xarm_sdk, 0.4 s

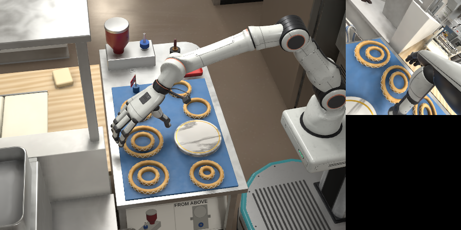R 791 -10 979, 1 0 -100, 97 26 1, 136, tips 21 -31 165, 30 164 167, 6 166 168, -18 166 162, -40 163 134. Base. Camera 1013 1255 2384, -18 -68 -71, -97 24 1
arm.set_servo_cartesian([790.8, -10.3, 979.4, 179.2, 0.2, 105.0])
arm.set_gripper_position(850)
arm.move_thumb(21.0, -31.4, 165.3)
arm.move_index(29.9, 164.3, 166.6)
arm.move_middle(5.5, 165.6, 167.6)
arm.move_ring(-17.8, 166.2, 162.2)
arm.move_little(-40.2, 162.7, 134.5)
base.move(0.0, 0.0, 0.0)

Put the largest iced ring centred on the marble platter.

arm.set_servo_cartesian([790.9, -11.9, 971.4, 179.3, 0.3, 105.0])
arm.move_thumb(21.0, -31.8, 165.2)
arm.move_index(29.9, 164.0, 167.0)
arm.move_middle(5.5, 165.7, 167.6)
arm.move_ring(-17.9, 166.4, 161.6)
arm.move_little(-40.2, 162.7, 134.6)
base.move(-0.2, -0.1, 0.0)
